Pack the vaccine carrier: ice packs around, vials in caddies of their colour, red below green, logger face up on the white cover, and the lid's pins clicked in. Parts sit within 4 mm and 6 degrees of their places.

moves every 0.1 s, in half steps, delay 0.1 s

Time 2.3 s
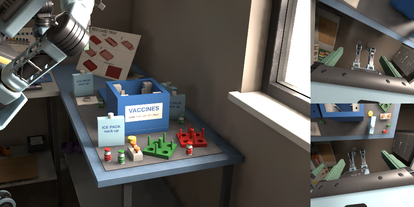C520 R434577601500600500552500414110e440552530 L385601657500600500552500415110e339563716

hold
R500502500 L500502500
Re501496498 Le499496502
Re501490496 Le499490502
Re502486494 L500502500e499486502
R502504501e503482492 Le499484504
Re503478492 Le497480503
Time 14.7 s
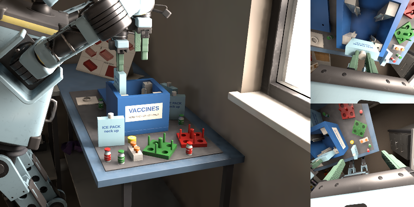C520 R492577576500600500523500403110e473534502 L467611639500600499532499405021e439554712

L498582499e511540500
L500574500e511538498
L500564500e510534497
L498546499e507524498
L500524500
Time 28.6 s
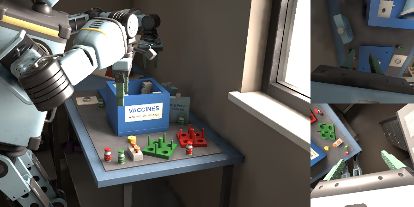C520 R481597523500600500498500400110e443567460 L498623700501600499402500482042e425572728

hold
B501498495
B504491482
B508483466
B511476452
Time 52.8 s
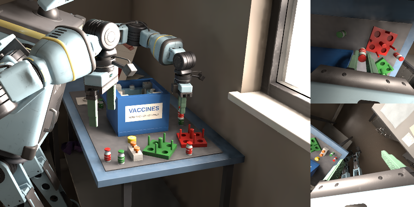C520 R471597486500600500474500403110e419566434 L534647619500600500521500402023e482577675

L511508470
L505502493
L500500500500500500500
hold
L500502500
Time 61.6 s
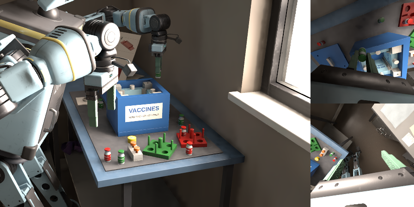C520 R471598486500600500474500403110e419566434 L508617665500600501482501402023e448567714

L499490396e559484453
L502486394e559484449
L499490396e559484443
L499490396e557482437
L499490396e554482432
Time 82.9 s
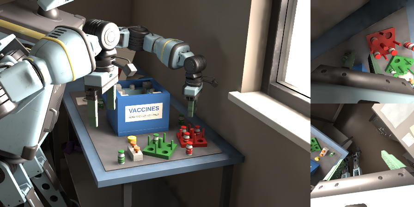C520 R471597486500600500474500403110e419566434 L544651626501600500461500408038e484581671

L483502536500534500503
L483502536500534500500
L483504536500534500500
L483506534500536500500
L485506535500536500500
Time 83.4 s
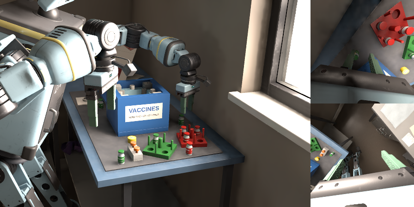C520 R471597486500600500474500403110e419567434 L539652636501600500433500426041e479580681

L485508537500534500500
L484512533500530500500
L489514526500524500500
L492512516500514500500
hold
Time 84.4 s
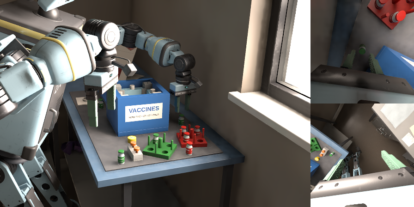C520 R471597486500600500474500403110e419567434 L535655644501600500414501448041e474582689

L499530502e502508494
L500538500
L500536500
L498532499
L499522502
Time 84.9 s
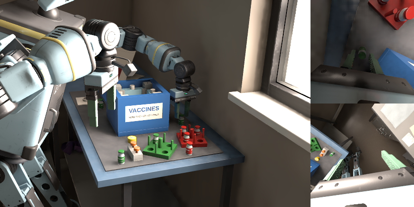C520 R471597486500600500474500403110e419566434 L535663644500600500414500448041e475584688

L502510501
L500504500
hold
L500500500500500500477
hold
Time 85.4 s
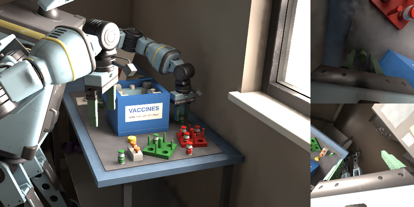C520 R471597486500600500474500403110e419566434 L535665645500600500414500448038e475586687

hold
hold
L499496497
L501474496500500500494
L505450493
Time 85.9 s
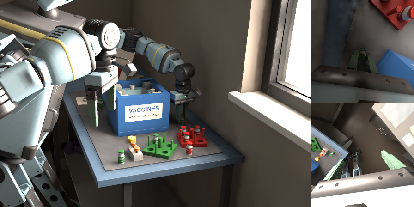C520 R471597486500600500474500403110e419566434 L535664644500600500414500448023e475586687

L513434475
L524432451e522466468
L532446429e533472444
L532464416500500500500e536486430
L515476405e530492434
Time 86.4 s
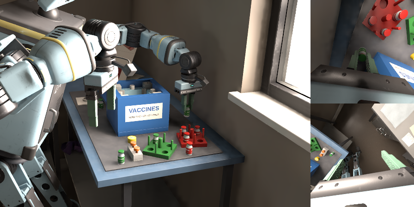C520 R471597486500600500474500403110e419567434 L541649632500600500414500448023e480579681

L492482404e522492444
L472484407e516492457
L459484409e511490464
L448490413500500500500e510492467
L445490416e508492467
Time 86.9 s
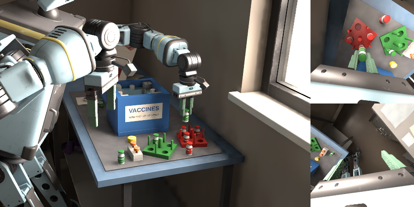C520 R471597486500600500474500403110e419567434 L535644606500600500414500448023e486577666

L443500418e509498463
L446510421e509504458
L459524443
L476530466
L488526485
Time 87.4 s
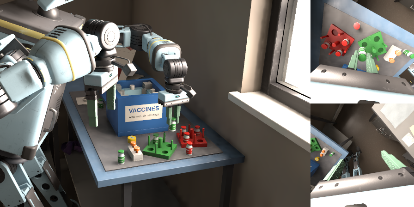C520 R471597486500600500474500403110e419566434 L522646587500600500414500448023e488577656

hold
hold
hold
L499516502
L497534503
L497546503
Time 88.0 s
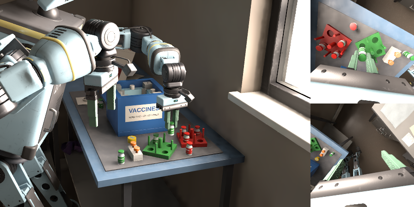C520 R471597486500600500474500403110e419566434 L521650586500600500414500448023e488579655

L499546502
L500542500
L500534500
L500528500e499508496
L500522500
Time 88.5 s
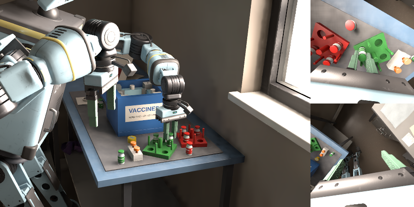C520 R471597486500600500474500403110e419566434 L520661586500600500414500448023e488586654

L500512500
hold
hold
L500502500500500500512
hold
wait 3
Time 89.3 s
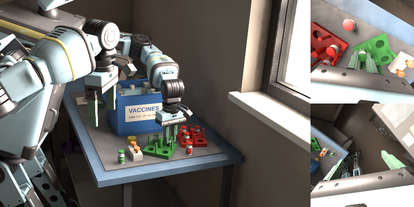C520 R471597486500600500474500403110e419566434 L520664586500600499414500448023e488587653

hold
hold
hold
R499496515500500500496 L500488500
R499492538 L500468500
R498492565500500500492 L499450502
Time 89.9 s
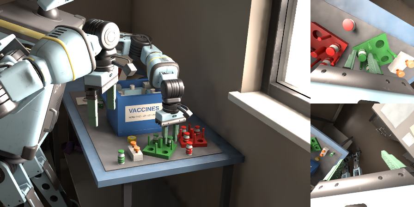C520 R471597487500600500474500403106e419566434 L520664586500600499414500448035e488587653

R497496590 L498436506
R497502603500500500493 L491426518
R496504607e575436546 L479416535e494446547
R496506607502500501493e576434555 L469416550e486444563
R496506607e579438565 L462424565e477452575
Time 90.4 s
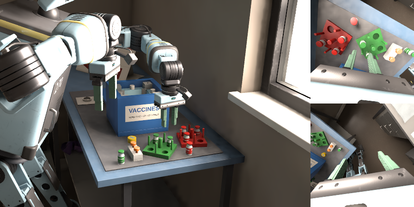C520 R470597511500600500474500403091e436552443 L518645590501600499414500448035e487576660

R497508607500500500492e580444573 L457434572
R497510607e580450586 L453444577
R497508607502500501493e571456592 L452448580
R497506607e563460597 L451452584
R497508607503500499492e557466601 L448456585
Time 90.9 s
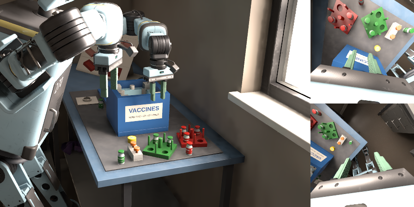C520 R469599540500600499474499403069e458537465 L506627610501600499414500448035e478566682

R496508607e549472605 L450458586
R496512607500500500493e546480608 L450458586
R496516605e540490608 L450462586
R499522604503500499493e532496607 L450458586
R498532599e527506601 L449458584
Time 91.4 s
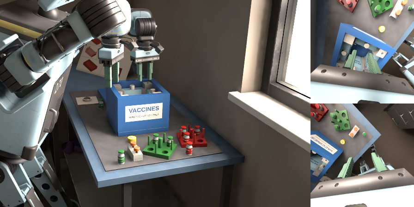C520 R468602570500600499474499403054e471530495 L492615634501600499414500448035e459562705

R497546590502500501495e523516602 L449458584
R497564580e522528591 L448462585
R500566559e516528574 L450458586
R501562532 L451458584
R502546511 L456462575
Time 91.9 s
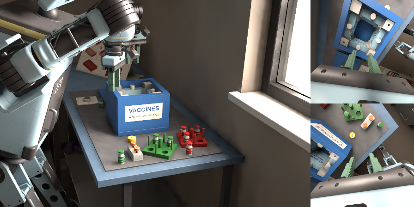C520 R467616593499600500474500404042e477535521 L478604658501600499414500448035e434565720

L466470560
R501504498 L478478539
L491492518
hold
hold
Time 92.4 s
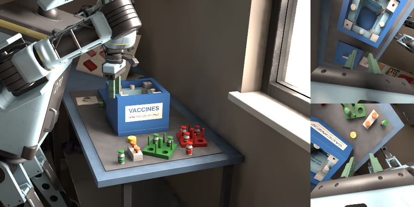C520 R467622594500600500474500403042e479538524 L470597671501600499414500448035e419569724

hold
B500501501
B500504503
B499508506
B499513510
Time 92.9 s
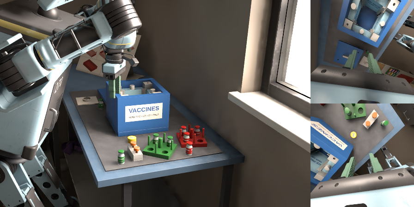C520 R467621595500600501474500403042e479538525 L469597672500600500415500448035e419569725

B499517513
B498521516
B498525519
B498528521
B497530523
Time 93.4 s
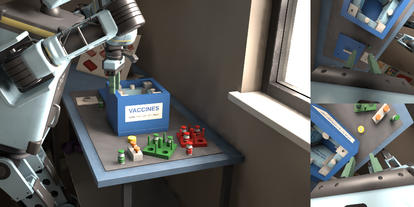C520 R465621609500600501479500402042e481538539 L464597686500600500417500444035e410569736

B497532525
B497534527
B496536528
B496537528
B497537528
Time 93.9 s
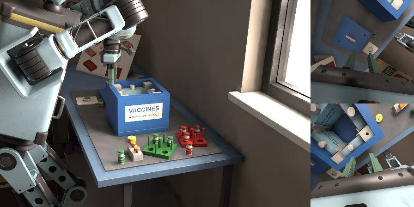C520 R460622634500600500489500401042e482538566 L451597710500600500423500436035e392569755

B497536528
B496536528
B496535527
B497533526
B497531524
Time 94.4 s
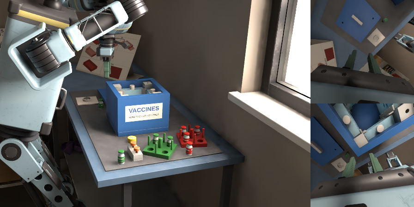C520 R451622661500600500500500400042e481538595 L434597736501600500431500428035e371569774

B498528522
B498525519
B498522517
B498518514
B499514511
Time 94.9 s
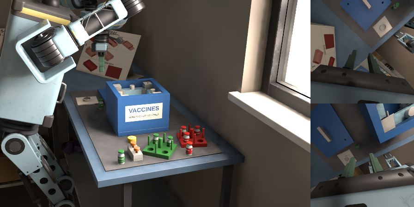C520 R442622680500600500508500400042e477538617 L419597754501600500437500422035e354569786

B500510508
B500506505
hold
hold
hold
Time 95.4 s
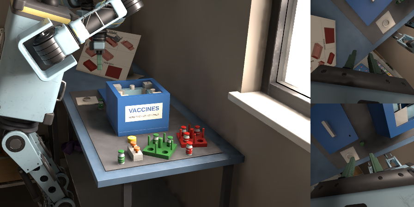C520 R439622686500600500511500401042e476538624 L414597759501600500439500421035e348569790

hold
hold
R499524502
R499552504
R499576504
